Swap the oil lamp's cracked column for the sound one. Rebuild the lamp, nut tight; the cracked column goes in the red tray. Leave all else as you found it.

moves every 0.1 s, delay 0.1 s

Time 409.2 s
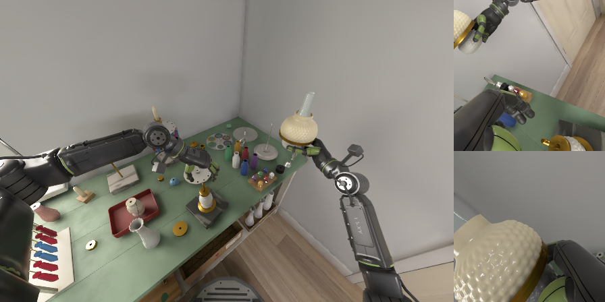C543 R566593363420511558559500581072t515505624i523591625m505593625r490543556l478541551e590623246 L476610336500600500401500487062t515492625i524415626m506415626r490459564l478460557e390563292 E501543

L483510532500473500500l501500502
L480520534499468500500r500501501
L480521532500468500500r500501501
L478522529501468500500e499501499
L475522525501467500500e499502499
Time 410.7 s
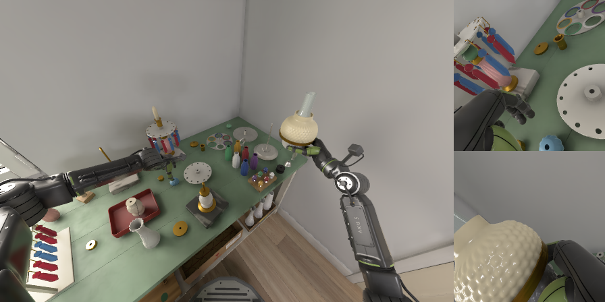C543 R566593363420511558559500581072t514505624i524591626m505593625r490543556l478541551e590623246 L431645366500600500523500403062t515492625i524415626m506415626r490460566l479461559e388575286 E501543

L499513499e505503504
Le503501503
hold
hold
hold
hold
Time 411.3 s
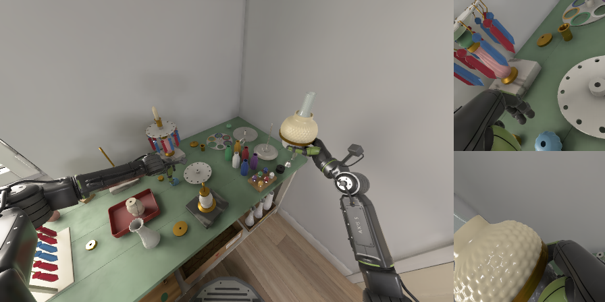C543 R566593363420511558559500581072t514505624i524591626m505593625r490543556l478541551e590623246 L431648366500600500524500403062t515492625i524415626m506415626r490460566l479461559e388576286 E501543

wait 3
L500512497
L500525496
Rt506555483 L500530496
L500523498500499500500
L500513498
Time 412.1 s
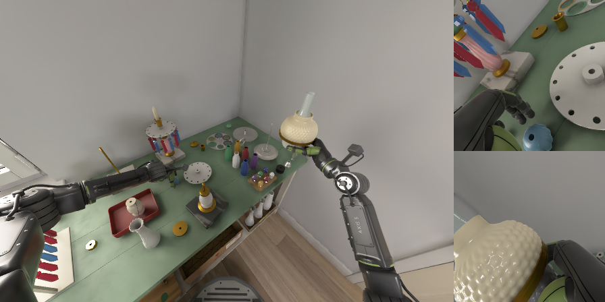C543 R566593363420511558559500581072t514505624i524591626m505593625r490543556l478541551e590623246 L431659365500600500525500403062t515492625i524415626m506415626r490460566l479461559e391581286 E501543

hold
hold
hold
Lt500496500i499504500m500505500
hold
Lt500496500i500504500m500505500
